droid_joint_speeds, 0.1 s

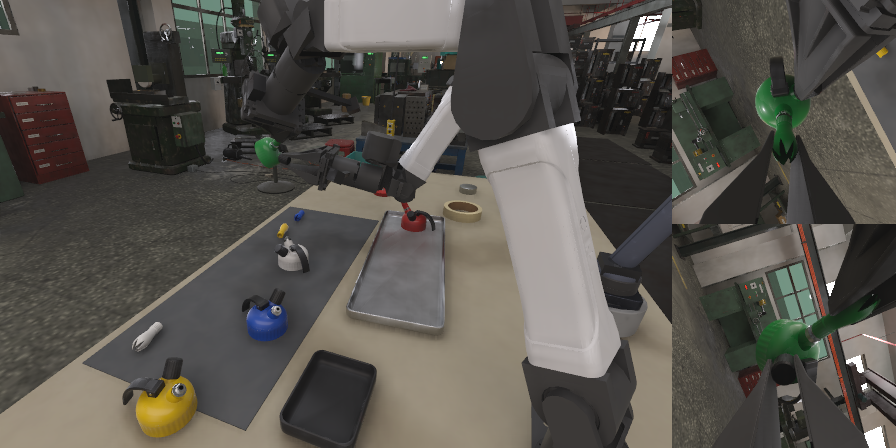R joints 32 40 109 -72 104 91, 579 20 183, 93 29 22, -18 -14 97, 18. L joints 22 26 64 38 90 66, 566 50 241, 74 -30 -61, -36 58 -73, 17. Camera 178 583 363, 41 -81 -43, -89 -46 1

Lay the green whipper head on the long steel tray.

[0.00, 0.00, 0.00, 0.00, 0.00, 0.00, 0.90, 0.15, 0.34, -0.77, 0.41, 0.12, -2.13, 0.81]
